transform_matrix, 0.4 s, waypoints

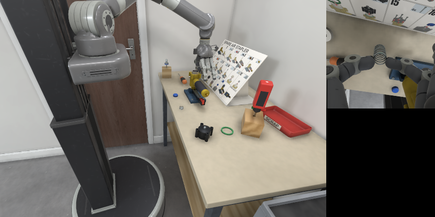R 627 217 920, 1 0 -100, 4 -100 0, 19, tips 0 -23 158, 30 104 172, 0 19 160, -30 102 174. Base. Camera 121 -681 1295, 22 81 -54, 96 -27 -1
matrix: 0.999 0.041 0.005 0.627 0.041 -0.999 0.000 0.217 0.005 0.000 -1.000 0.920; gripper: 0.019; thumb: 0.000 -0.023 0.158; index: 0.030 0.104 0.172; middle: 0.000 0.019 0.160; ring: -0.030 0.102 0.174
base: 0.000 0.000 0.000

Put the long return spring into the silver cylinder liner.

matrix: 0.981 0.192 0.001 0.590 0.192 -0.981 0.001 0.177 0.001 -0.001 -1.000 0.998; gripper: 0.004; thumb: 0.000 -0.020 0.157; index: 0.030 0.101 0.173; middle: 0.000 0.014 0.158; ring: -0.030 0.101 0.174
base: -0.001 0.000 0.000
